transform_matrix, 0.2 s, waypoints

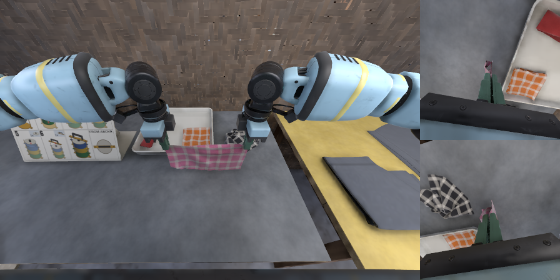R 506 -121 968, 3 1 -100, -100 -1 -3, 3. L 504 145 968, 3 0 -100, 100 1 3, 2. Base. Head 0 46. Camera 196 0 1308, 70 0 -72, 0 -100 0
right matrix: 0.012 -1.000 0.028 0.506 -1.000 -0.012 0.006 -0.121 -0.006 -0.029 -1.000 0.968; gripper: 0.003
left matrix: -0.015 1.000 0.026 0.504 1.000 0.015 -0.002 0.145 -0.002 0.026 -1.000 0.968; gripper: 0.002
base: 0.000 0.000 0.000
head: 0.001 0.799

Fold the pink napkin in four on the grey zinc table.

right matrix: 0.012 -0.999 0.049 0.520 -1.000 -0.012 0.006 -0.120 -0.005 -0.049 -0.999 0.968; gripper: 0.006
left matrix: -0.016 0.999 0.047 0.519 1.000 0.016 -0.002 0.146 -0.002 0.047 -0.999 0.969; gripper: 0.000
